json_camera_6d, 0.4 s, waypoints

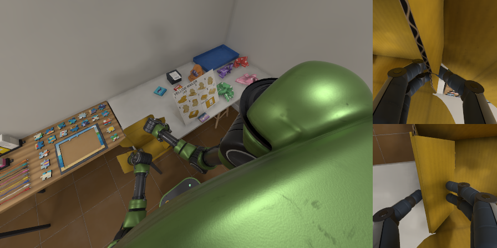R -164 101 943, -8 55 83, -80 46 -39, 36, tips 0 -27 145, 12 26 147, -12 26 147. L -341 203 898, -20 -9 98, -87 47 -13, 0, tips 0 7 143, 12 -8 146, -12 -5 147. Base. Camera 925, 0 -50 -86
{"right": {"position": [-0.164, 0.101, 0.943], "rotation": [0.599, 0.692, -0.403, -0.797, 0.464, -0.387], "gripper": 0.036, "thumb": [0.000, -0.027, 0.145], "index": [0.012, 0.026, 0.147], "middle": [-0.012, 0.026, 0.147]}, "left": {"position": [-0.341, 0.203, 0.898], "rotation": [0.447, 0.877, 0.174, -0.873, 0.471, -0.129], "gripper": 0.000, "thumb": [0.000, 0.007, 0.143], "index": [0.012, -0.008, 0.146], "middle": [-0.012, -0.005, 0.147]}, "base": [0.000, 0.000, 0.000]}

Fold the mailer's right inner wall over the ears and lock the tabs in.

{"right": {"position": [-0.162, 0.102, 0.947], "rotation": [0.599, 0.689, -0.408, -0.797, 0.467, -0.382], "gripper": 0.027, "thumb": [0.000, -0.019, 0.143], "index": [0.012, 0.020, 0.145], "middle": [-0.012, 0.019, 0.145]}, "left": {"position": [-0.341, 0.205, 0.902], "rotation": [0.448, 0.879, 0.163, -0.873, 0.470, -0.131], "gripper": 0.000, "thumb": [0.000, -0.011, 0.134], "index": [0.012, 0.012, 0.135], "middle": [-0.012, 0.011, 0.139]}, "base": [0.000, 0.000, 0.000]}
